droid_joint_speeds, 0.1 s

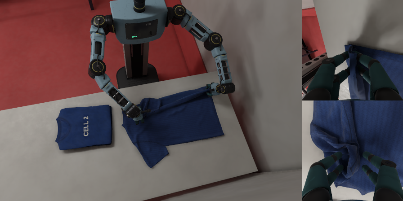R joints 83 19 -107 57 110 -70 33, 554 -104 44, -13 20 -97, 99 1 -14, 46, tips 19 -31 131, 19 31 131, -19 31 131, -19 -31 131. L joints 71 49 -87 50 -85 98 2, 463 422 48, -42 -12 -90, 91 1 -43, 0, tips 19 4 131, 19 -10 132, -19 1 129, -19 14 130. Torso joints 710. Base. Camera 966 -187 1362, -36 13 -93, 22 97 5

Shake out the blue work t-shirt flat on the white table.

[0.20, 0.04, -0.10, 0.09, 0.15, -0.07, 0.02, 0.17, 0.000, -0.078, 0.001, 0.000, 0.075, 0.001, 0.000, 0.075, 0.001, 0.000, -0.074, 0.001, -0.01, -0.01, 0.00, -0.02, 0.00, -0.01, -0.01, 1.00, 0.000, 0.000, 0.000, 0.000, 0.000, 0.000, 0.000, 0.000, 0.000, 0.000, 0.000, 0.000, 0.007, 0.000, 0.000, 0.00]
